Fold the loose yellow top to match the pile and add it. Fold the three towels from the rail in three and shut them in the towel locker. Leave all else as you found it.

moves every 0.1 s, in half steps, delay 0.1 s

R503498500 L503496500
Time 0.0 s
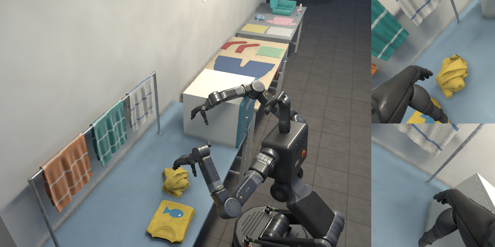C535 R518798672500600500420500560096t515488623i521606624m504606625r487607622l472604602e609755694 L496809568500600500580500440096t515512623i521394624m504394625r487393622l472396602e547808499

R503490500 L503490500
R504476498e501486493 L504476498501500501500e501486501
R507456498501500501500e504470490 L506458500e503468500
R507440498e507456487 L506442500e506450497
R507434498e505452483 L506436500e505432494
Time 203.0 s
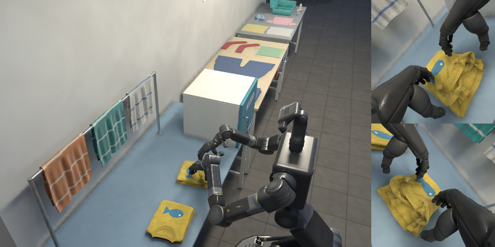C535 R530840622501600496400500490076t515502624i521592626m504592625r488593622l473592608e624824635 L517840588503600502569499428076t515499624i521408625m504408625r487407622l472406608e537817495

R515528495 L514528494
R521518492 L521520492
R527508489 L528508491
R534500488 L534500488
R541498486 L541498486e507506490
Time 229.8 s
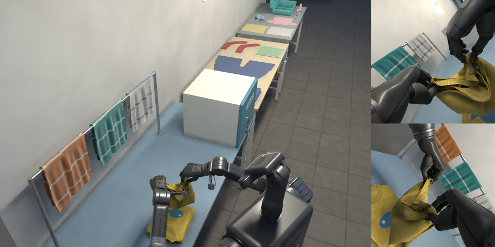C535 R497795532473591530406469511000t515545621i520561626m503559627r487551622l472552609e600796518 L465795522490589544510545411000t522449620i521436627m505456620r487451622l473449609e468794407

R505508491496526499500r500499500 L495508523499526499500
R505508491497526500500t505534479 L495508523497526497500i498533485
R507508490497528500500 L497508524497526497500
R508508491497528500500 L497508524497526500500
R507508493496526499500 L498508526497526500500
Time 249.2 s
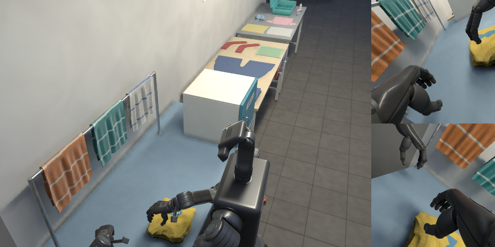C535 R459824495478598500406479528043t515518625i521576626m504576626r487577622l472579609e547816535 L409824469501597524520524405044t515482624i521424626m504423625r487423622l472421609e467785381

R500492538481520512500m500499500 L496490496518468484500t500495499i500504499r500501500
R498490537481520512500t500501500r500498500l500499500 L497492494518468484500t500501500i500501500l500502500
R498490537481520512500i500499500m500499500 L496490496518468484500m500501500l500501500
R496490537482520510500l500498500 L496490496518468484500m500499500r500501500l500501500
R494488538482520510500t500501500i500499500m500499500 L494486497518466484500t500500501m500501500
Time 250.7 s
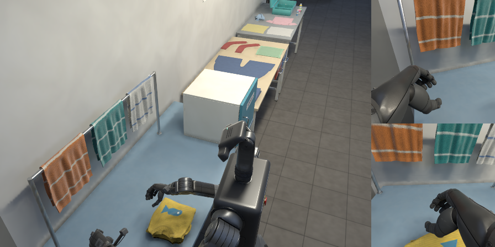C535 R450814519446581476440483578034t515522624i521571625m504572625r487572622l473575609e558817534 L403814467499575567589531467035t515478624i521429625m504428625r487428622l472426609e481794373

R474474533481522512500t500501500i500499500m500498500r500499500e477498498 L490474502519468482500t500499500i500501500m500502500r500502500l500501500
R474474531481520512500t500505500i500498500e475496501 L489472500518466484500t500496499i500502500m500501500
R474472531481520512500t501511498i500495499m500497499r500499500l500499500e472494512 L489472500518466484500t500501500i500500501m500501500l500501500
R474468531482520510500t500501500i500499500m500499500e469492509 L486470500518466484500t500496500i500502500
R471470531482520510500t500496501r500499500l500498500e466490510 L486468500518468484500t500501501i500501500m500501501r500501500l501502500
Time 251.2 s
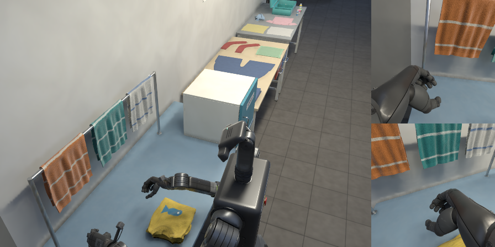C535 R444808526434571474456492589026t515529624i521569625m504569625r487571622l472573609e552816536 L400808467489564576598521497029t515475624i521431625m504430625r487430622l472427609e487803381

R468470528482520510500e464488512 L487468502518468484500t500497500i500503499m500501500
R468468528481520512500t500497500i500500501m500499500r500498500e461484521 L487468502518468484500t500501500i500500499m500502500r500501500
R467466527481520512500r500499500e460484522 L486466503518468484500i500499500l500501500
R467466527481520512500t500501500i500499500r500499500l500499500e458482518 L483464503518468484500t500501500m499500500r500501500
R465464525482520510500t500504499i500498499e456484506 L483464503518466484500i500500501m500501500
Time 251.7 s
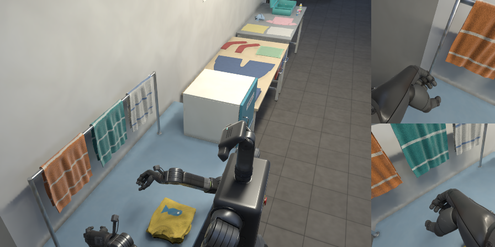C535 R436800533424560476472503596029t515525624i521569626m504568625r488569622l472571609e543813540 L395800467476554580597505525027t515474624i521432625m504432625r487431622l473429609e490809395

R467464524482520510500t500501500m500499500r500499500e455482504 L483464503518466484500t500499500i500502500r500501500l500501500e492504564
R465462522482522510500t500503500i500497500e454480509 L484462502518468484500t500495499r500501500e483496550
R464462521481522512500t501509498i500494499m500497499r500499500l500499500e452474516 L484462502518468484500t500499500m500501500r500501500l500502500e474488536
R462460520481520512500t500501500i500501500m500499500r500499500e451470517 L483458503518468484500t500495499i500503499r500501500l500501500e467482532
R462460520483518512500t499497501i500502501e455470516 L482458505518470487500t501490497i500507498m500503499e463478525
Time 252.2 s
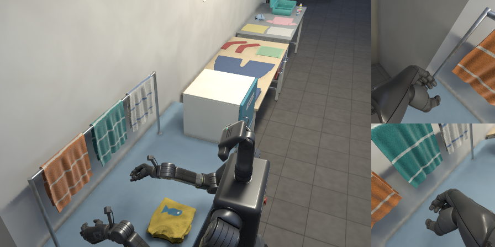C535 R426791539415550481488517598021t516530624i521564625m504567625r488568622l472570609e532808542 L390791468461547579586487550024t515472624i521433625m504433625r487432622l473430609e488810408

R461454521492510520500i500503501e468476517 L476454505518482498500t500498500i500501500m500501500e466480504
R458450521501500528500 L471450508519496515500t500505501i500497501e476486491
R454440523510492534500t500499500 L459440508518508528500
R450428524512488536500e488488510 L451428514519512532500m500499500
R447418527512486536500 L441418516519512535500
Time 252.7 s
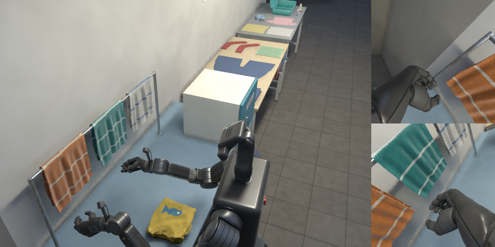C535 R415780544407533483490520597024t515527625i521566625m504566625r488567622l472569610e525803547 L383780470451533581580480556022t515471624i521434625m504434625r487433622l473431609e481806410

R444414527512486536500 L436414519519512535500
R444416527512488534500 L436416519517512532500
R450422524511490532500 L441422519515510528500
R461436518509492525500 L454436514512508522500
R475452512506494520500e480478509 L469452509509506517500
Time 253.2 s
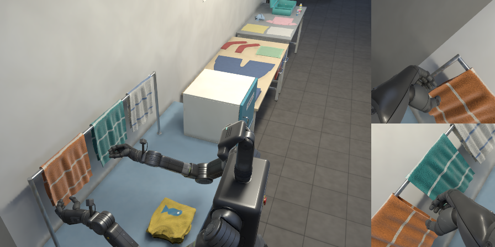C535 R400758551403505475475504597025t515527624i521566625m504566625r488567622l472569610e518796550 L366758475455506589589496545024t515473624i521434625m504433625r487433622l473431609e469796412

R489472506 L485472505506502511500
L496486502
hold
R503498500 L503498500500500500500
L503498500
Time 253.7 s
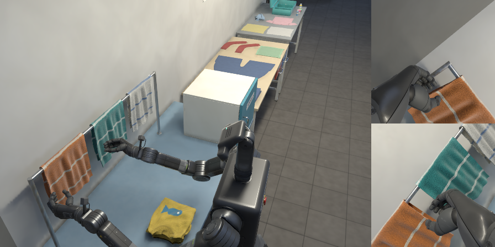C535 R398754552404500473473500596025t515527624i521566625m504566625r488567622l472569610e517795551 L363753476456500590590501544024t515473624i521434625m504433625r487433622l473431609e467794412

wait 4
R503498497
hold
hold
hold
R496494499l501499500 L499496504
R489492498500502500500t500501500r500499500 L495494509500498500500t500496500i500502500m500501500r500501500l500501500
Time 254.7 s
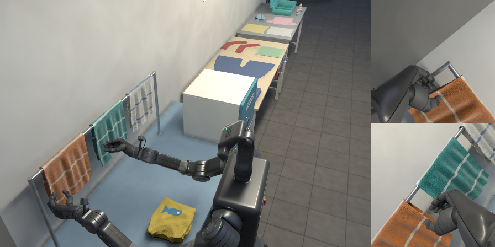C535 R397754551404500473473500596025t515527624i521566625m504566625r488567622l472569610e517795550 L363753476456500590590501544024t515473624i521434625m504433625r487433622l473431609e467794412

R479490496500504500500t501505499i500497499m500499500e477482498 L488492516t500499500i500501500
R473490497500504500500t500502500i500498500m500498500r500498500l500499500e475474504 L484490520500496500500t500494499i500503500m500502500r500502500l500502500e487484523
R467486497500506500500t500506499i500497500m500499500r500499500e469472498 L480486525500496500500t500501500i500501500r500501500e482478522
R464486494500506500500t500499500i500500501m500499500r500499500l500498500e466474484 L480486528500494500500t500495499i500503499r500501500e481474523
R462486491500506500500t500505499i500498499m500499500e462476476 L478486526500494500500t500502501i500500501e481474529
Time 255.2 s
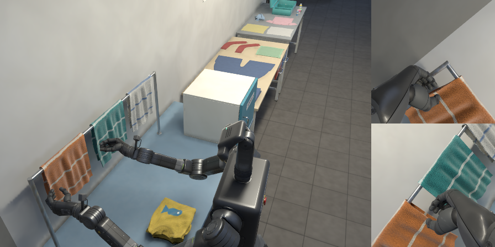C535 R391752551403500476476500597018t515532624i521564625m504565625r488565622l473568610e510789549 L359752481454500589589501546019t515469624i521436625m504435625r488435622l472433609e463790417

R462486491500506500500t500498501i501500500r500499500 L478486526500494500500t500497500i500502500m500501500r500501500l500501500e486474536
R464486494500506500500t500502500i500498500 L480488525500494500500t500502501i500499500e488478539
R469488495t500498501i500500501r500499500l500499500 L482486522500494500500i500500499r500501500
R476490497500504500500m500499500 L486490517i500499500
R484490499i500501500 L491490513
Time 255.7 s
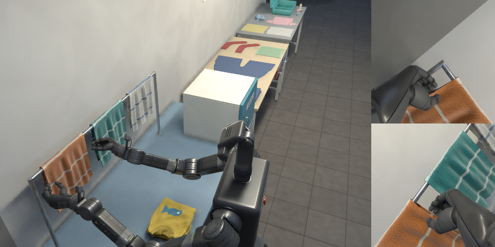C535 R382749550402500480480500598016t515532624i521563626m504564625r488564622l473566610e504785544 L353750486450500587587500550018t515469624i521437625m504436625r488436622l472434609e461785424

R493494499t500499500 L496494507500498500500
hold
hold
hold
hold
hold
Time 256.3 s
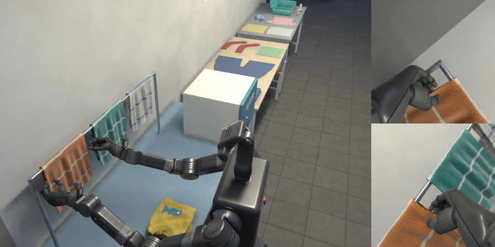C535 R380749549402500481481500598018t515530624i521563626m504563625r488564622l473566610e501783542 L352749488449500586586500551018t515470624i521436625m504436625r488436622l472434609e461784426

L503498497
hold
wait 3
R500498500 L501496501
R496498502 L497496503
R493496504 L493496504
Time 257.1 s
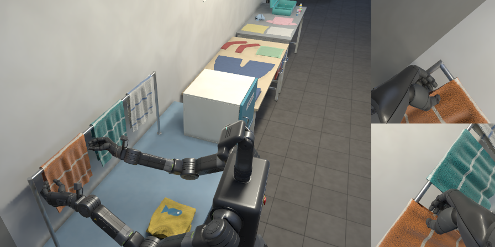C535 R379749549402500481481500598018t515530624i521563626m504563625r488564622l473566610e501783542 L352749488449500586586500551018t515470624i521436625m504436625r488436622l472434609e461784426

R492498506 L492498506
R492498503 L492498506
R492498503 L493496507
R492496503501502501500 L493494507
R492496503 L495496509
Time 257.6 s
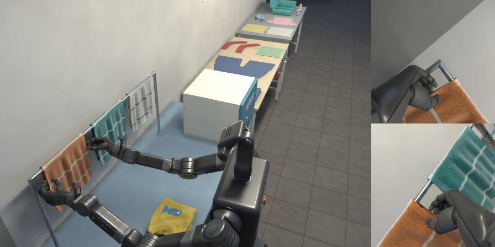C535 R377749551402500481481500598018t515530624i521563626m504563625r488564622l473566610e500781542 L349749489449500586586500551018t515470624i521436625m504436625r488436622l472434609e459781428

R492498500 L495496509
R490498499 L496498510
R490498499 L498496511
R493496496 L500498511
R496496493 L503496511
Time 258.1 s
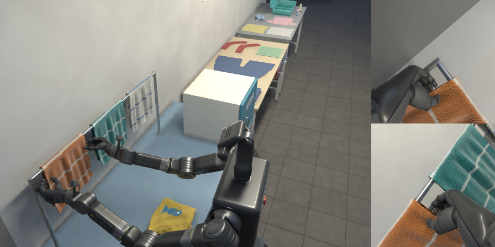C535 R373749551402500482482499598018t515530624i521563626m504563625r488564622l473566610e498779540 L347749492449500586586500551018t515470624i521436625m504436625r488436622l472434609e458779431

R497496489 L506498511
R497496489 L507496512
R497498489 L509498511
R497498489 L507498510
R498498487 L507498510
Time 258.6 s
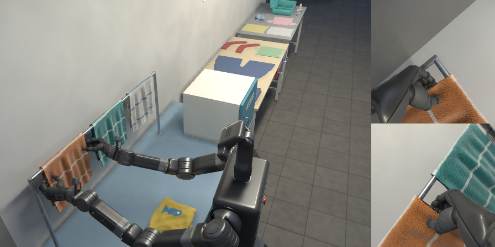C535 R372749548402500482482499598018t515530624i521563626m504563625r488564622l473566610e496778538 L348749494449500586586500551018t515470624i521436625m504436625r488436622l472434609e459778433

R500496489 L507496510
R501498493
hold
R503498500
L503498500
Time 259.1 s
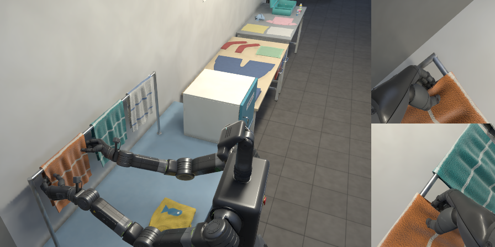C535 R371749546402500482482499598018t515530624i521563626m504563625r488564622l473566610e496778537 L349749496449500586586500551018t515470624i521436625m504436625r488436622l472434609e460779434

hold
hold
hold
hold
hold
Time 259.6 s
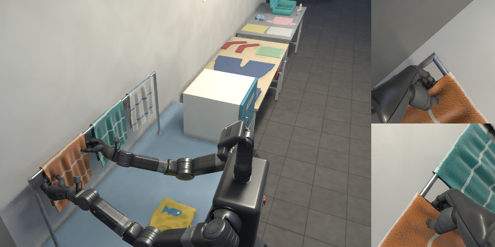C535 R371749546402500482482499598018t515530624i521563626m504563625r488564622l473566610e496777537 L349749496449500586586500551018t515470624i521436625m504436625r488436622l472434609e460779434

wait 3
Rt500503500i500497500m500499500r500497500l500497500 Lt500498500i500501500m500502500r500502500l500503500
Rt500505500i500494500m500496500r500495500l500494500 Lt500495500i500504500m500504500r500505500l500506500
Rt500505500i500494500r500495500 Li500504500m500504500r500505500l500506500
Rt500505500i500494500m500496500r500495500l500494500 Lt500495500i500504500m500505500r500505500l500506500
Rt500505500i500494500m500496500r500495500l500494500 Lt500495500i500505500m500505500r500505500l500506500
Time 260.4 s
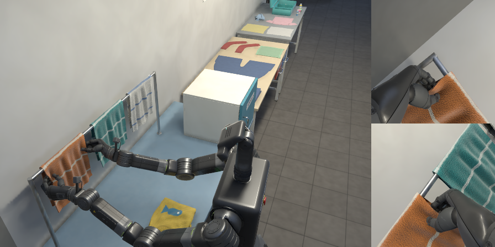C535 R371749546402500482482499598009t515535625i521558626m504560625r488559622l473560610e496777537 L349749496449500586586500551010t515465624i521440625m504440625r488441622l472440610e460779434

Rt500505500i500494500m500496501r500495500l500494500 Lm500505500r500505500l500506500
Rt500505500i500493499m500496500r500494500l500494500 Lt500495500i500505500m500505500r500506500l500506500
Rt500506500i500492498m500495500r500494500l500494500 Lt500495500i500505500m500505500r500506500l500506500
Rt500508499m500494499r500494500 Lt500493500i500506500m500505500r500506500
Rt500504498i499496498m500493499 Li500508499m500506499r500505500
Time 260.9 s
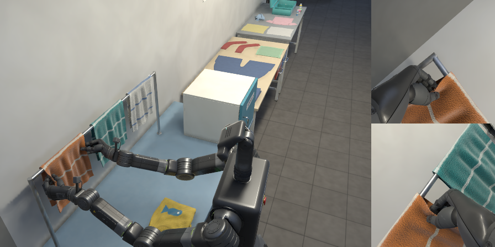C535 R371749547402500482482499598002t515537626i522553626m504555627r488549622l472550610e496777537 L349749496449500586586500551002t515462626i521444627m504447626r487450622l472450610e460779434

Ri499497499m500492499 Lt500496498i500509497m500507499
Rt500507498i499496499m500497499 Lt501478492i499513495m500507497
Rt502523493i499488496m500495497 Lt504460482i497520491m501511494
Rt504540482i498479491m501492494 Lt507446469i497526486m502514491
Rt507551470i497473486m501486492 Lt507447470i496527486
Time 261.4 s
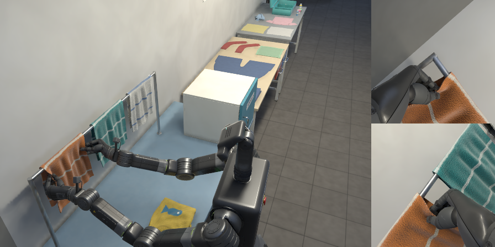C535 R371749547402500482482499598000t515537626i522551626m504553627r488547622l472549610e496777537 L349749496449500586586500551000t516463626i523448626m503450626r487453622l472450610e460779434

Rm501485491
hold
Lt507449470
hold
hold
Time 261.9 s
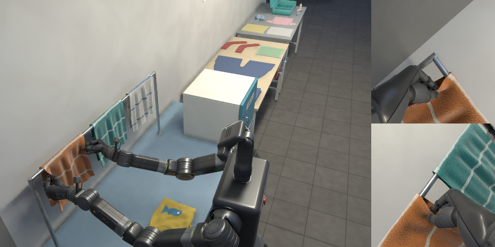C535 R371749546402500482482499598000t516539626i521552626m510554627r488547622l472549610e496777537 L349749496449500586586500551000t515461626i521446627m502450626r487453622l472450610e460779434

hold
hold
hold
hold
hold
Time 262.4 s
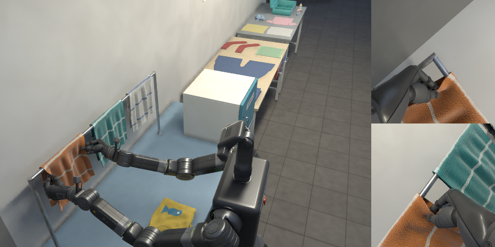C535 R371749546402500482482499598000t516539625i521552626m509554627r488547622l472549610e496777537 L349749496449500586586500551000t515461626i521446627m502450626r487453622l472450610e460779434

hold
hold
hold
hold
hold
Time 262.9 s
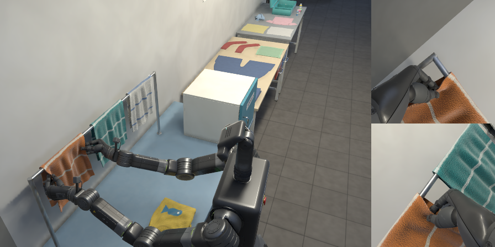C535 R371749546402500482482499598000t516539625i521552626m509554627r488547622l472549610e496777537 L349749496449500586586500551000t515461626i521446627m502450626r487453622l472450610e460779434

hold
hold
R511496497499500499500 L510494495500498497500
R518494492497500497500 L518492492
R529490489497500494500e510510512 L528490488498500496500
R535488486497498494500 L535490486497500494500
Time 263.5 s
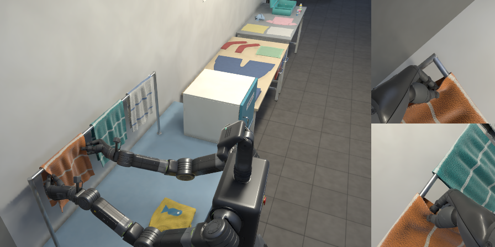C535 R373748546402501482482501598000t516539625i521552626m509554627r488547622l472549610e497779537 L350748495449501586586499551000t515461626i521446627m502450626r487453622l472450610e461781433

R543488483497498494500 L542486482496500493500e503518467
R546488480496500493500 L546488480497500492500e499516458
R549488480497500492500e516512518 L547488479497500492500e496514449
R547488479495500490500e515504528 L547492479497500492500e497512451
R548492482495500490500e514504529 L549490480497500492500e496506449
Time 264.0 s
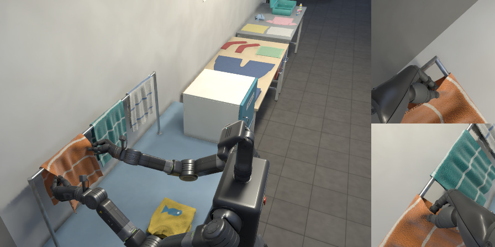C535 R383746541402507481482505598000t516539625i521552626m509554627r488547622l472549610e501783542 L360746490449507585585495552000t515461626i521446627m502450626r487453622l472450610e461785424

R549490480494500492500m496485491e514500526 L550490481497502492500e494502451
R550492481497498492500e512498531 L550492481495502490500e499504460
R550490481497498492500e512492536 L548492482494502492500
R546492483497500492500i497471485e508488535 L546492483494500492500e507512493
R542494485496500493500m504485492e505490524 L542492485496500493500
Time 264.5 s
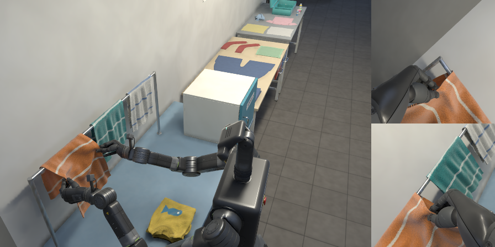C535 R395745537403513481482509598000t515541625i521553626m501553626r488547622l472549610e504782549 L371745486450513585585490552000t515461626i521446627m502450626r487453622l472450610e461787416

R534496488496500493500 L535494489498500493500
R525496491 L524496492498500496500
L515498495
R507498498
hold
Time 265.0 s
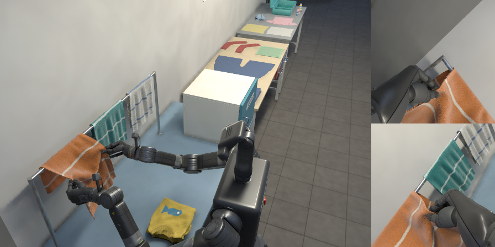C535 R400745534403516481482512598000t515541625i521553626m501552626r488547622l472549610e505782551 L378745484450517585585488552000t515461626i521446627m502450626r487453622l472450610e463789415

hold
hold
hold
hold
hold
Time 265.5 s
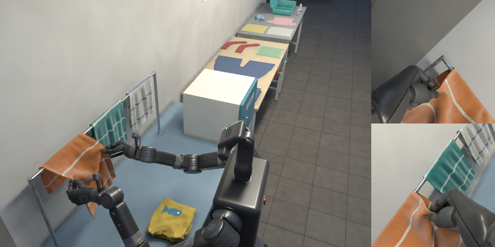C535 R401745535403516481482512598000t515541625i521553626m501552626r488547622l472549610e505782551 L378745484450517585585488552000t515461626i521446627m502450626r487453622l472450610e463789415

hold
hold
hold
hold
hold
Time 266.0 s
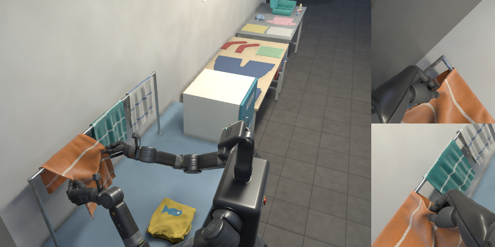C535 R400745535403516481482512598000t515541625i521553626m501552626r488547622l472549610e505782551 L377745484450517585585488552000t515461626i521446627m502450626r487453622l472450610e463789415

hold
hold
hold
hold
hold
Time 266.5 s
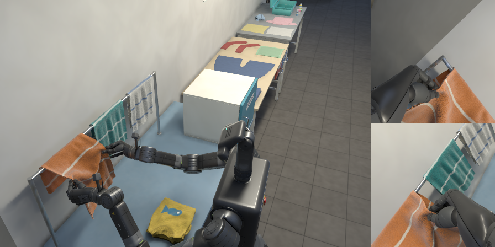C535 R400745535403516481482512598000t515541625i521553626m501552626r488547622l472549610e505782551 L377745484450517585585488552000t515461626i521446627m502450626r487453622l472450610e463789415

hold
hold
hold
hold
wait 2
R508498497500500497500 L508496497
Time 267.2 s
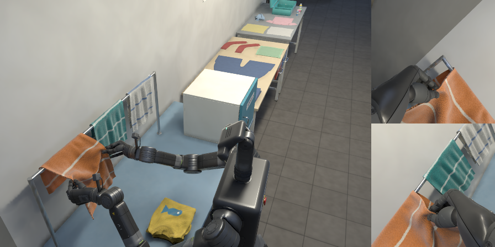C535 R400745535403516481482512598000t515541625i521553626m501552626r488547622l472549610e505782551 L377745484450517585585488552000t515461626i521446627m502450626r487453622l472450610e463789415

R515498495 L514496494
R525496494 L521496489500500497500
R531496493499500499500 L529496486498500496500
R538496492498500496500 L536496485
R541496492498500496500 L538496483497500497500
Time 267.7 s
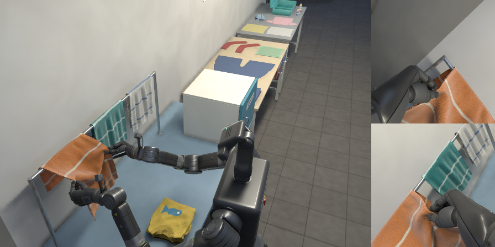C535 R405745533404518480483513598000t515541625i521553626m501552626r488547622l472549610e506783551 L382745481451518585584487552000t515461626i521446627m502450626r487453622l472450610e463790414

R542496490498500496500e509504508 L538498483498500496500
R541498489498500496500 L538496483498500496500
R541498489498500496500 L539498485
R541498489498500496500 L539498485497500497500
R542498490 L539500485498500496500
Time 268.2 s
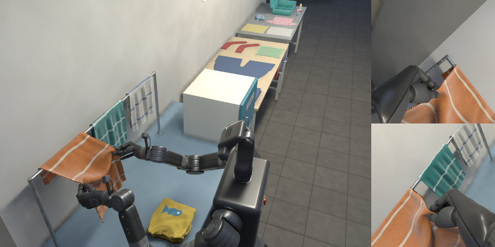C535 R415745531404522480483515597000t515541625i521553626m501552626r488547622l472549610e508785552 L391745477451521585584485552000t515461626i521446627m502450626r487453622l472450610e466793411

R541500489498500496500 L539500485e507506484
R541504489 L541502486498502496500
R541504489e510508504 L541504489
R541506489499500499500e511508505 L539506490498500496500
R541508489497500497500e510508504 L541508492
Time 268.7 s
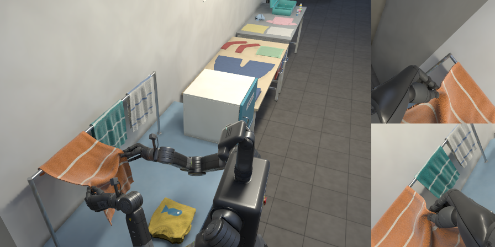C535 R424746528405523480484516597000t515541625i521553626m501552626r488547622l472549610e510787552 L399746474452523585584483552000t515461626i521446627m502450626r487453622l472450610e468794408

R536508490498500496500 L538508492
R534508490 L537506493499500499500
R527504492499500499500 L528506493
R520504494499500499500 L523504496499500499500
R513502495
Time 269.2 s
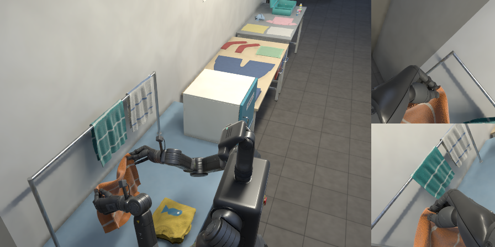C535 R432748526405525480484518597000t515541625i521553626m501552626r488547622l472549610e513790552 L408748472452525584583482553000t515461626i521446627m502450626r487453622l472450610e471798406

R507500498
R503498500
hold
hold
hold
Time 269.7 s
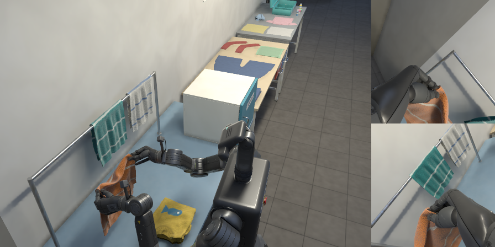C535 R432748526405526480484518597000t515541625i521553626m501552626r488547622l472549610e513790552 L408748472452525584583482553000t515461626i521446627m502450626r487453622l472450610e471798406

hold
hold
hold
hold
hold
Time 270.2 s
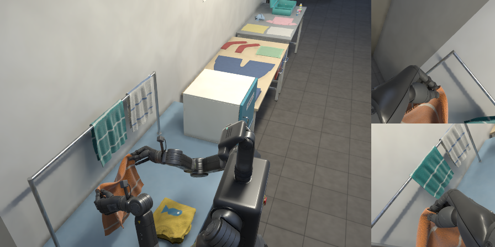C535 R432748526405526480484518597000t515541625i521553626m501552626r488547622l472549610e513790552 L408748472452525584583482553000t515461626i521446627m502450626r487453622l472450610e471798406

B499499500
B498494499
B494486498
B491476498
B487467497
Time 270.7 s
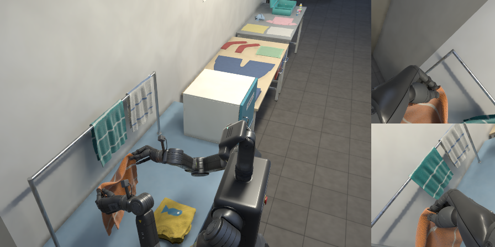C535 R435748529405526480485517597000t515541625i521553626m501552626r488547622l472549610e517790557 L411749476453525584583482552000t515461626i521446627m502450626r487453622l472450610e475798411

B484459496
B481453495
B479447495
B477442494
B475438494
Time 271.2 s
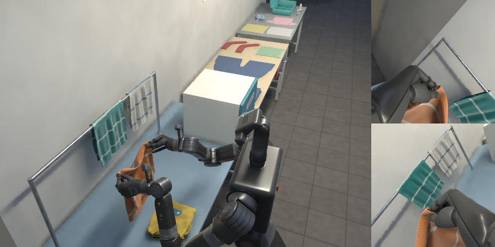C535 R453748550405526482486518597000t515541625i521553626m501552626r488547622l472549610e532790573 L428748497454525585584482551000t515461626i521446627m502450626r487453622l472450610e487798427

B474436494
B473433494
B473433493
B473434493
B474436493
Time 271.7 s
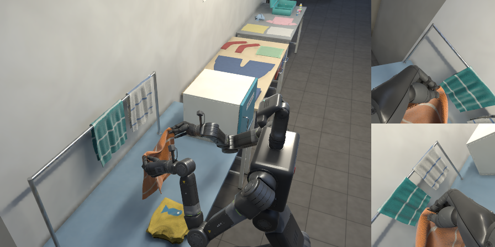C535 R483748583405526484489518598000t515541625i521553626m501552626r488547622l472549610e564790605 L456748531456525586586482549000t515461626i521446627m502450626r487453622l472450610e516798461

B476439494
B477443494
B480448495
B482454496
B485462497
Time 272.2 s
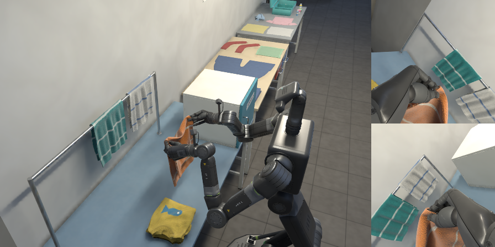C535 R504748606404525486490518598000t515541625i521553626m501552626r488547622l472549610e584790625 L477748554457525587586483547000t515461626i521446627m502450626r487453622l472450610e533798482

B487470497
B491478497
B495487498
hold
hold
